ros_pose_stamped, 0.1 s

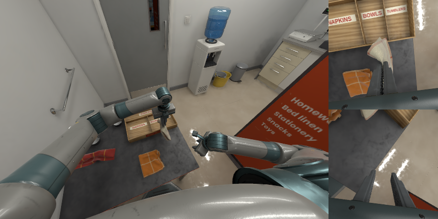R 361 -278 940, 34 0 -94, 60 -77 22, 40. L 520 -95 1001, 0 0 -100, 14 -99 0, 3. Base. Head -12 50. Camera 133 -16 1634, 62 -13 -77, -21 -98 0
right_pose: {position: {x: 0.3606, y: -0.2782, z: 0.9402}, orientation: {x: 0.927, y: 0.334, z: 0.163, w: 0.059}}
right_gripper: {position: 0.0398}
left_pose: {position: {x: 0.5201, y: -0.0947, z: 1.0011}, orientation: {x: 0.998, y: 0.068, z: 0.000, w: 0.002}}
left_gripper: {position: 0.0032}
base: {forward: 0.0000, left: 0.0000, turn_left: 0.000}
head: {pan: -0.209, tilt: 0.877}

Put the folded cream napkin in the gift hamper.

right_pose: {position: {x: 0.3602, y: -0.2782, z: 0.9403}, orientation: {x: 0.926, y: 0.334, z: 0.163, w: 0.058}}
left_pose: {position: {x: 0.5196, y: -0.0949, z: 1.0014}, orientation: {x: 0.998, y: 0.068, z: 0.001, w: 0.001}}
left_gripper: {position: 0.0030}
base: {forward: 0.0193, left: 0.0184, turn_left: -0.021}
